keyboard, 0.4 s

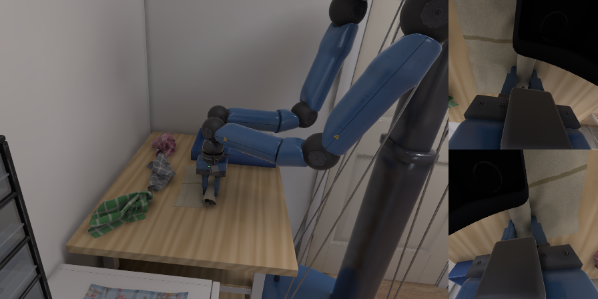R 0 569 957, -1 100 0, -100 -1 10, 32. L -10 568 833, 0 100 0, 100 0 -9, 28. Base. Camera 583, 3 44 90, 100 -6 0

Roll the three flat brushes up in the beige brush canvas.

R> x3 L> x3 B 1 0 0.0
